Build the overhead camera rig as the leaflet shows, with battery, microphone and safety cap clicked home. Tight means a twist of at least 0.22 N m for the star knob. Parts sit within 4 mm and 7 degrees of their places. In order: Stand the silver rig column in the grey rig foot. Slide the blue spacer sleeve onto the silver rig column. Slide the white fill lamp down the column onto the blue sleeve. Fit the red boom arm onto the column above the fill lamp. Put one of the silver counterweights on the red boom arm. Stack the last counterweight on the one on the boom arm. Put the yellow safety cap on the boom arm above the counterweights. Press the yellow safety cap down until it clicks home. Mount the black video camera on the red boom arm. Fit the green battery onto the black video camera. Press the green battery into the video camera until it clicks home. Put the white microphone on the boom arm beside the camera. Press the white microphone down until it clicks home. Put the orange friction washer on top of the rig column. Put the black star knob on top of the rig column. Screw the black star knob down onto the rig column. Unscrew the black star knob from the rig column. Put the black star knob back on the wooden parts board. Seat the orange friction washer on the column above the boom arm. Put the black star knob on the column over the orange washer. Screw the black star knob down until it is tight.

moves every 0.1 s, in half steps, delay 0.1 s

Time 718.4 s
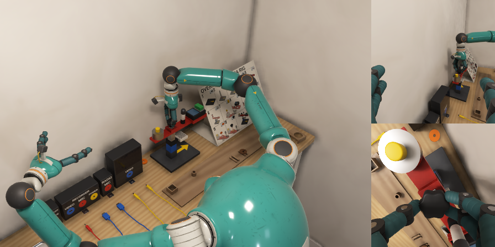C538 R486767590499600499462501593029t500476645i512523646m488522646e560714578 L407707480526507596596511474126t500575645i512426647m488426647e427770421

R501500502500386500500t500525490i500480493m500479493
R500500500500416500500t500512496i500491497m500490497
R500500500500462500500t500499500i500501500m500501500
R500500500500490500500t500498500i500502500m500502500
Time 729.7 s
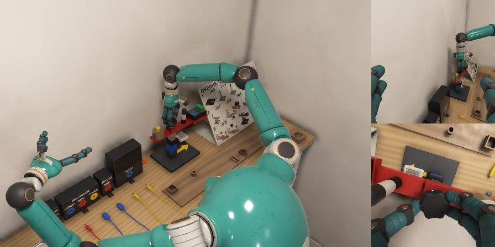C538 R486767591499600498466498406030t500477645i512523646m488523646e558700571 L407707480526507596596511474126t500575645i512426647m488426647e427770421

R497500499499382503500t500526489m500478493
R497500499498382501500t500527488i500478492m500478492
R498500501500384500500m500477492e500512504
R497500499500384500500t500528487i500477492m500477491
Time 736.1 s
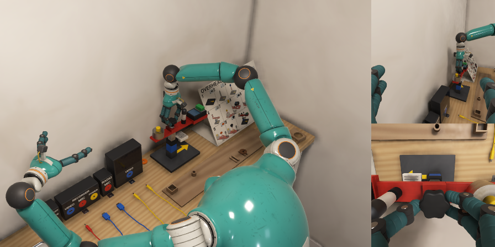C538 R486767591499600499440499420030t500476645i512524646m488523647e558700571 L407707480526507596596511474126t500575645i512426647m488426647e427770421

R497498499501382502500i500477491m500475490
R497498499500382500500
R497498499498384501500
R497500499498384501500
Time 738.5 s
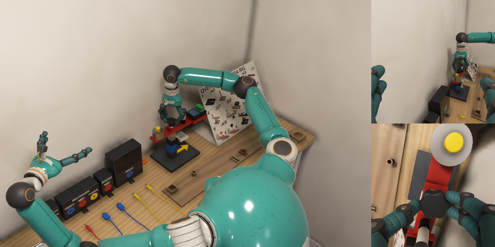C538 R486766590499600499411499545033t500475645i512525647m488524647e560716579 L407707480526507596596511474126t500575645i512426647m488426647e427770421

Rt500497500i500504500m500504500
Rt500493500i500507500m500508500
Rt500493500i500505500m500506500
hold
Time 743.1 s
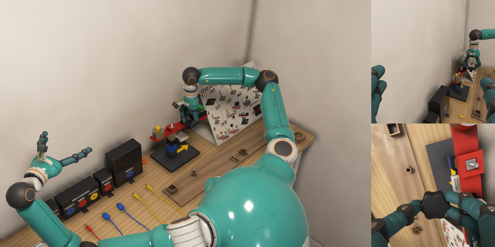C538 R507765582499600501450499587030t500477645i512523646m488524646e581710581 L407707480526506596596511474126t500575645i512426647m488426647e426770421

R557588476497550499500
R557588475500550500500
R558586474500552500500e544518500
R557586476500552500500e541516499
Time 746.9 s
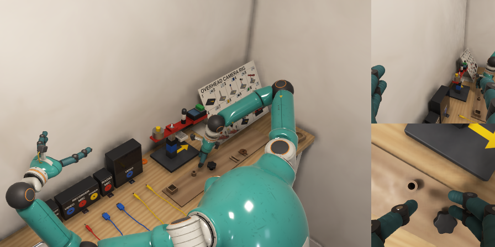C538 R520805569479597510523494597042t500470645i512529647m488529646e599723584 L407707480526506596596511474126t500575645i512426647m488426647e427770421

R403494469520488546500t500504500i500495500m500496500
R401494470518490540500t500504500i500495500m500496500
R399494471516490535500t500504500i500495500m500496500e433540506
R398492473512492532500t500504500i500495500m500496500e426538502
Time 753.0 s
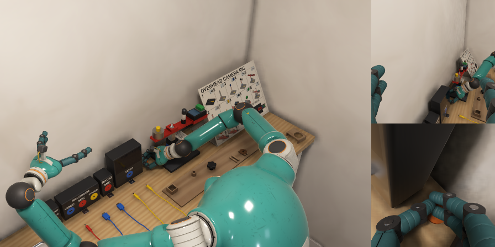C538 R454818580423559526502462593000t500495645i512503646m488504647e564751583 L407707480526507596596511474126t500575645i512426647m488426647e427770421

R517504484495502498500
R518502481493504499500
R517502479493504499500
R516502477491506500500
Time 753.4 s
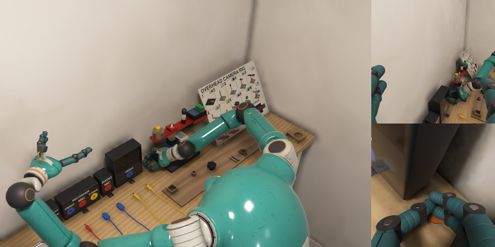C538 R458818576424560525504466594000t500495645i512503646m488505647e566752584 L407707480526506596596511474126t500575645i512426647m488426647e427770421

R515502476491508500500
R515502474489510500500e500502500
R512502477491508500500e500502500
R507502486493506499500e500502500
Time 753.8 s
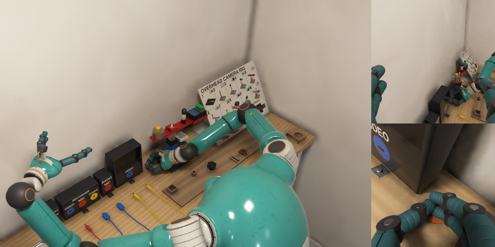C538 R462818571425561526510472596000t500495645i512503646m488504647e567752584 L407707480526507596596511474126t500575645i512426647m488426647e427770421

R504502494497502499500
hold
hold
hold
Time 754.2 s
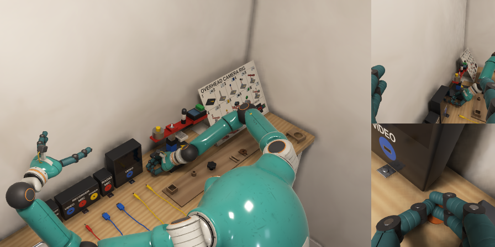C538 R463818569426562526512474596000t500495645i512503646m488504646e567753584 L407707480526506596596511474126t500575645i512426647m488426647e427770421

hold
hold
hold
hold
hold
hold
hold
hold
Ri500499499
hold
hold
hold
Ri500498500
hold
Ri500497499
Ri500497499
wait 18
R504502489497502499500
R508502479494504496500
R511502471492504497500
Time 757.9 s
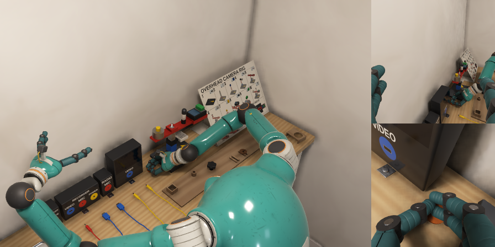C538 R463818569427563526512475596000t500495645i512503646m488504646e567753584 L407707480526507596596511474126t500575645i512426647m488426647e427770421

R511502471492504497500
R513502470494504496500
R515502469494504496500
R515502469494504496500
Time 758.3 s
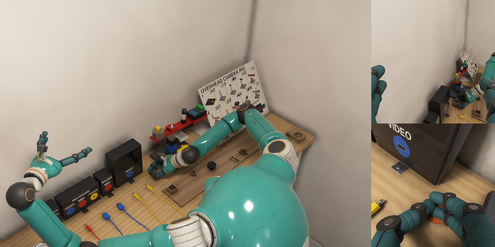C538 R465818562429566525515479597000t500495645i512503646m488504647e566753584 L407707480526507596596511474126t500575645i512426647m488426647e427770421

R514502472496504495500
R513502475496504495500
R514500476496502495500
R514500476496502495500
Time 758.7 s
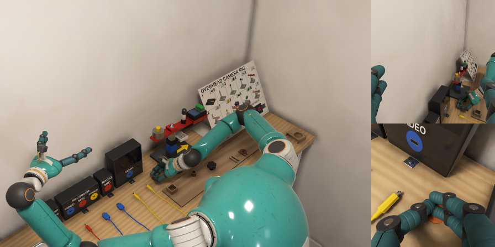C538 R468818557431568525517482597000t500495645i512503646m488504647e565754583 L407707480526507596596511474126t500575645i512426647m488426647e427770421

R513498479497502497500e493492499
R507484486496500495500
R504470494497498493500i500499499
R509462491494494481500
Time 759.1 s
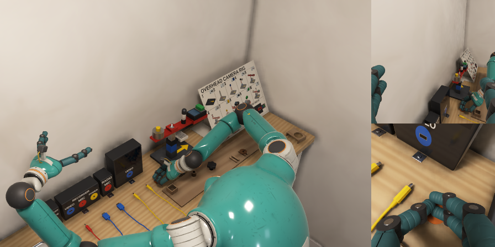C538 R471817552434572523517484597000t500494645i512503646m488504646e564752583 L407707480526507596596511474126t500575645i512426647m488426647e427770421

R516462486489490470500
R517460484487488466500
R519462483488488464500
R520462480487488462500
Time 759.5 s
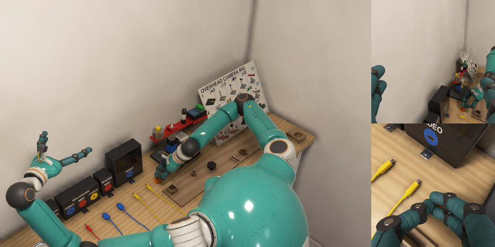C538 R474809549447584514508489599000t500495645i512503646m488504646e562738583 L407707480526506596596511474126t500575645i512426647m488426647e427770421

R518464481485488463500
R514470483488490468500
R511478486491492475500
R507488492494494487500
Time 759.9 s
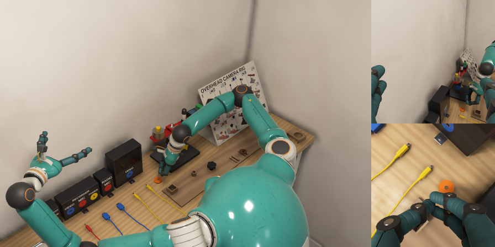C538 R478801545470595502498497600000t500495645i512503646m488504646e558728581 L407707480526506596596511474126t500575645i512426647m488426647e427770421

hold
R502500499499500498500
hold
hold
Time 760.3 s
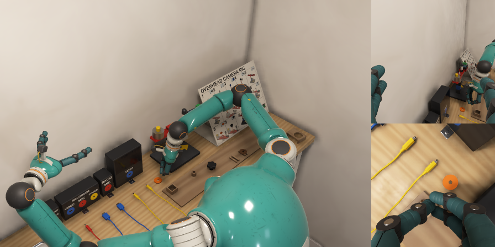C538 R479800544475597499495500600000t500495645i512503646m488504646e557727581 L407707480526507596596511474126t500575645i512426647m488426647e427770421

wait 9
Rt500498501i500503501m500503501
Rt500480507i500514505m500516506
Rt500461508i500542507m500537507
Rt500443501i500562500m500562500
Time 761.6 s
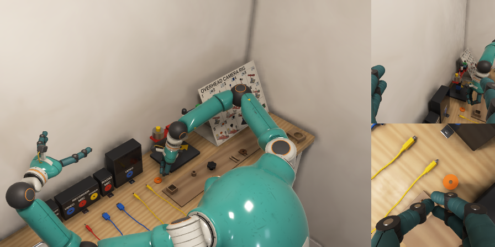C538 R480800544476597499495500600002t500489648i512508648m488508648e557727580 L407707480526507596596511474126t500575645i512426647m488426647e427770421

Ri500545498m500546497
Rt500472494i500527495m500530495
Rt500484494i500516495m500516494
Rt500490496m500510496
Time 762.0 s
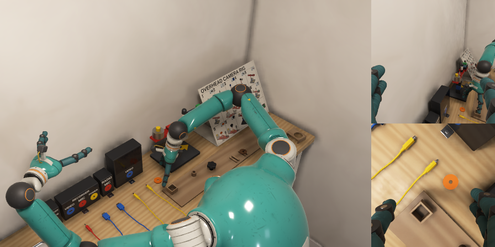C538 R480800544476597499495500600112t500434649i512563650m488564650e557727580 L407707480526507596596511474126t500575645i512426647m488426647e427770421

Rt500494498
Rt500496499
Rt500506500i500496500m500495500
Rt500513500i500488500m500488500
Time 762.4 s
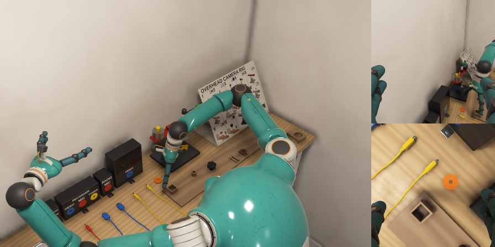C538 R480800544476597499495500600126t500424645i512573647m488573647e557727580 L407707480526507596596511474126t500575645i512426647m488426647e427770421

Rt500512500i500488500m500488500
Rt500510499i500490499m500489499
Rt500507500i500490500m500489500
Rt500506500i500489500m500488500
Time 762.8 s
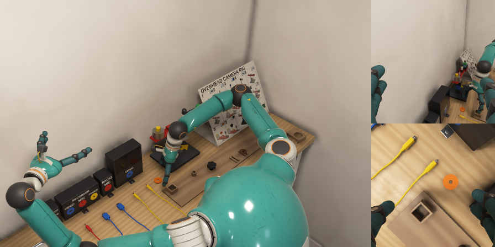C538 R480800544476597499495500600105t500438646i512560647m488559647e557727580 L407707480526507596596511474126t500575645i512426647m488426647e427770421

Rt500505500i500488500m500488500
Rt500506500i500489498m500488496
Rt500508500i500488492m500488490
Rt500509500i500488487m500487485
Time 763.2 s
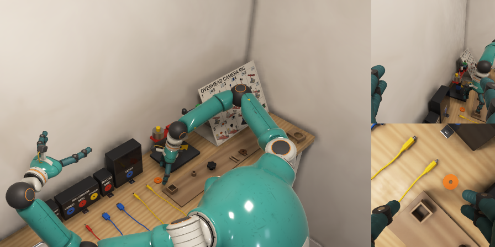C538 R480800544476597499495500600083t500445646i512546646m488544646e557727580 L407707480526507596596511474126t500575645i512426647m488426647e427770421

Rt500509497i500489487m500493491
Rt500509493i500496493m500497493
Rt500509490i500498496m500499497
Rt500511487i500499498m500499498
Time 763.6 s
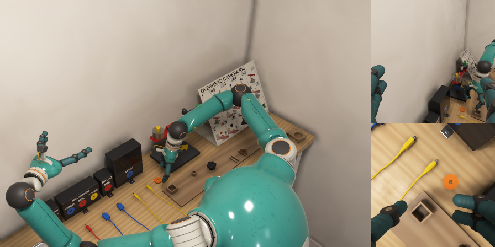C538 R480800544476597499495500600058t500457643i512532632m488532632e557727580 L407707480526507596596511474126t500575645i512426647m488426647e427770421

Rt500508496
Rt500502502i500496498m500496499
Rt500498501i500501500m500499500
Rt500501496i500501500
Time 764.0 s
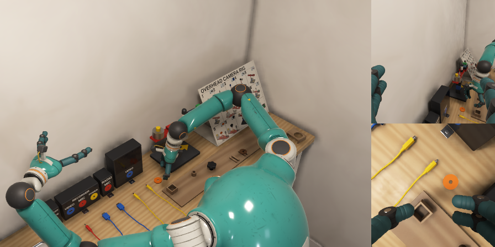C538 R480800544476597499495500600046t500467635i512530630m488531630e557727580 L407707480526507596596511474126t500575645i512426647m488426647e427770421

R499502503t500503497i500499500m500499500
R493510510500498496500t500501497i500500501m500501501
R487518515501494488500t500500497m500501500
R483522516502494486500i500501500
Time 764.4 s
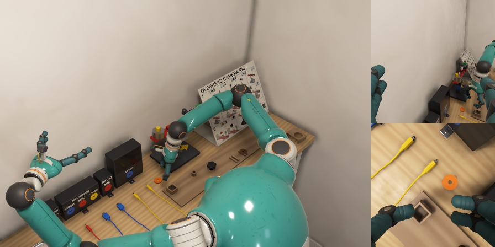C538 R479801545477597499494500600045t500468632i512530630m488530630e556727580 L408707480526507596596511474126t500575645i512426647m488426647e427770421

R484522518502494486500t500500499
R485522520501494488500
R486522517501494488500
R486524517501494487500
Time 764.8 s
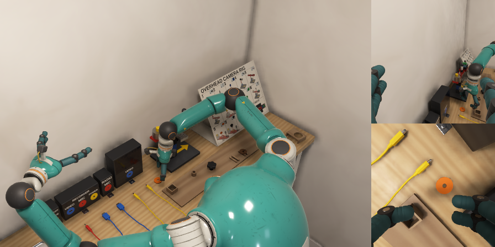C538 R476805548487599499489500599046t500468629i512531630m488531630e550730578 L407707480526507596596511474126t500575645i512426647m488426647e427770421

R484522518502494486500
R484520518503494488500
R487518515502494490500
R493512508
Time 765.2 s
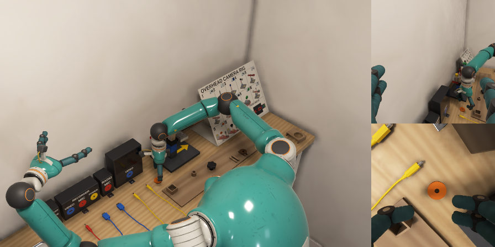C538 R473810552497600500485500599046t500468629i512531630m488531630e543734574 L407707480526507596596511474126t500575645i512426647m488426647e427770421

hold
R500500500500500500500
hold
hold
R500518500
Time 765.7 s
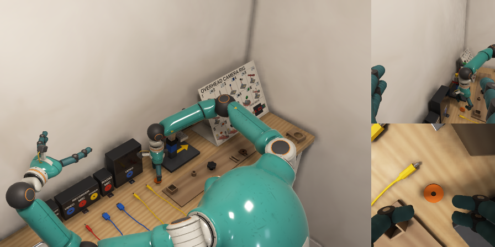C538 R472812553500600500483500599046t500468629i512531630m488531630e541735573 L407707480526507596596511474126t500575645i512426647m488426647e427770421

R500536500
R500546500
R497544499
R497538499
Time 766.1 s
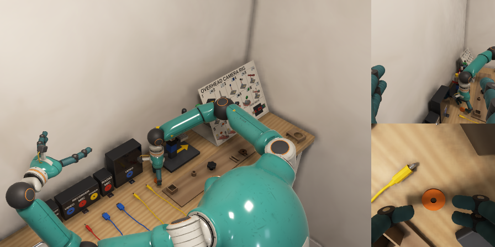C538 R472819553500600500483500599046t500468629i512531630m488531630e540739573 L407707480526507596596511474126t500575645i512426647m488426647e427770421

R500528500
R502514499
hold
hold
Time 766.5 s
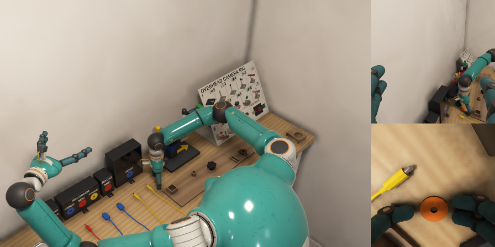C538 R471824553500600500483500599046t500468629i512531630m488531630e539742572 L407707480526507596596511474126t500575645i512426647m488426647e427770421

R500504500t500506500i500496500m500496500
hold
Rt500506500i500495500m500495500
Ri500496500m500495500
Ri500496500
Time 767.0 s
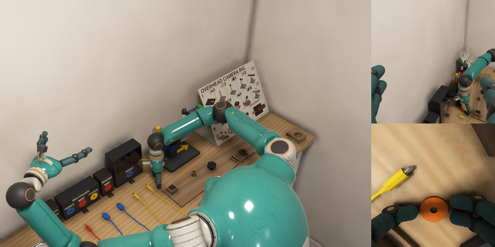C538 R471824553500600500483500599037t500473629i512527630m488527630e539742572 L407707480526507596596511474126t500575645i512426647m488426647e427770421

Ri500496501m500496501
Rt500502501i500496501m500496501
Rt500503501i500496501m500496501
Rt500503500i500495500m500495500
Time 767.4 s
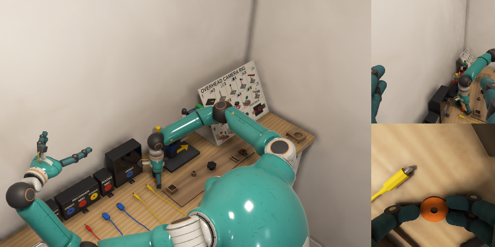C538 R471824553500600500483500599031t500475629i512524630m488523630e539742572 L407707480526507596596511474126t500575645i512426647m488426647e427770421

Rt500499500i500495500m500499500
Ri500495500
Rt500501499i500499499m500499499
R502504499t500504499i500499499m500498499
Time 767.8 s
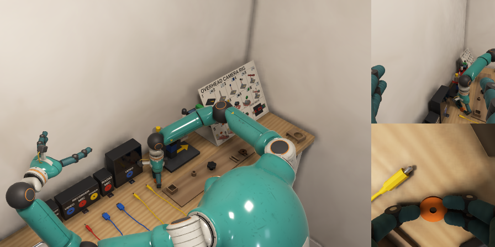C538 R471824553500600500483500599028t500475629i512519631m488521631e539742572 L407707480526507596596511474126t500575645i512426647m488426647e427770421

hold
R502502499t500504499m500497499
R502494499i500498499
R502486499
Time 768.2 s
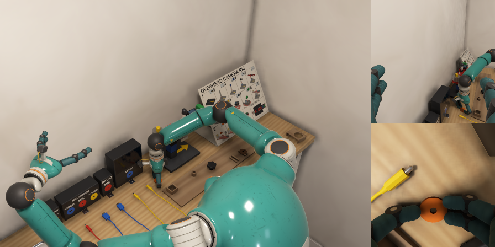C538 R471824553500600500483500599027t500476629i512519630m488521630e539742572 L407707480526507596596511474126t500575645i512426647m488426647e427770421

R505474496
R510464489
R518458481
R524454471
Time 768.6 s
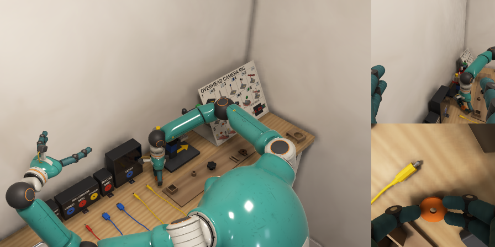C538 R473819552500600500483500599027t500476629i512519630m488521630e541739573 L407707480526506596596511474126t500575645i512426647m488426647e427770421

R526446471500498500500e513456505
R523434474500496500500
R514418483500492500500
R507404492499488498500
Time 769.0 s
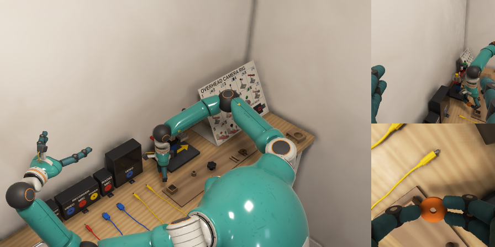C538 R478805545499600500481500598027t500476629i512519630m488521630e544730575 L407707480526506596596511474126t500575645i512426647m488426647e427770421

R504396505499486498500
R503396516500484500500
R504398529500482500500
R507402541498482501500
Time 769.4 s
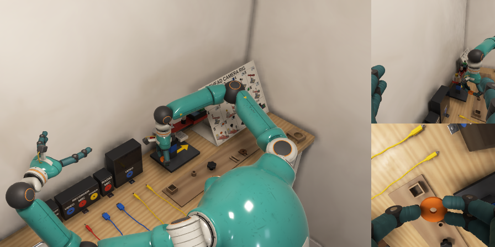C538 R479782547499600500470499595027t500476629i512519630m488521630e548719575 L407707480526506596596511474126t500575645i512426647m488426647e427770421

R511406550498482501500
R511408554500482500500
R511410559500482500500e523464496
R513416564500480500500
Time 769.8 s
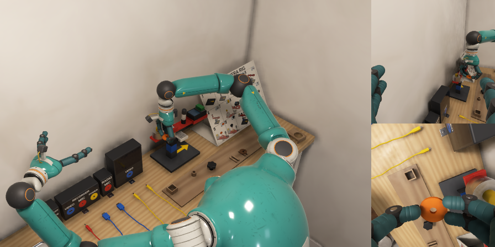C538 R482761558498600499457500590027t500476629i512519630m488521630e555712575 L407707480526507596596511474126t500575645i512426647m488426647e427770421

R517432576500480500500
R520448588498480501500
R521474596498480501500
R520500598500480500500
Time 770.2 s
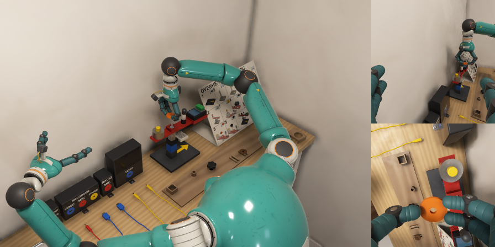C538 R486747575497600497444500583027t500476629i512519630m488521630e559707576 L407707480526506596596511474126t500575645i512426647m488426647e426770421

R519530586500480500500
R514556566501482502500
R508574538501488502500
R505578515500490500500
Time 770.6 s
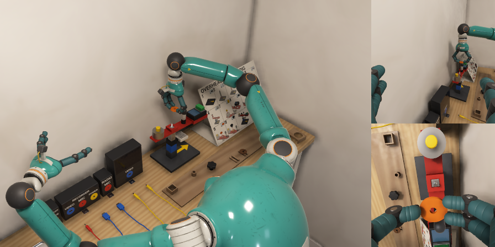C538 R489755592496600497433500574027t500476629i512519630m488521630e562713579 L407707480526507596596511474126t500575645i512426647m488426647e426770421

R502568504500492500500e510524508
R500552500
R499526498501498502500
hold
